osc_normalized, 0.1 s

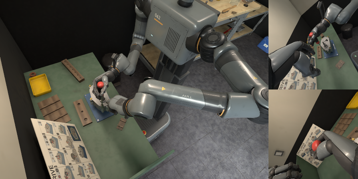R 510 5 1147, 58 82 -1, 76 -54 -36, 0, tips 16 40 122, 24 50 124, 6 52 123, -14 61 121. L 492 142 1164, 0 -1 -100, -22 97 -1, 58, tips 16 -9 124, 27 -84 125, 6 -84 125, -13 -40 67. Base. Camera 698 393 1807, -42 -39 -82, -77 62 10

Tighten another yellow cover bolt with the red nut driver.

[0.000, 0.000, 0.000, 0.000, 0.000, 0.000, 0.99, 0.000, 0.000, 0.000, 0.000, 0.000, 0.000, 0.000, 0.000, 0.000, 0.000, 0.000, 0.000, 0.000, 0.000, 0.000, 0.000, 0.000, 0.000, -0.21, 0.000, 0.000, 0.000, 0.000, 0.000, 0.000, 0.000, 0.000, 0.000, 0.000, 0.000, 0.000, 0.000, 0.000, 0.000]
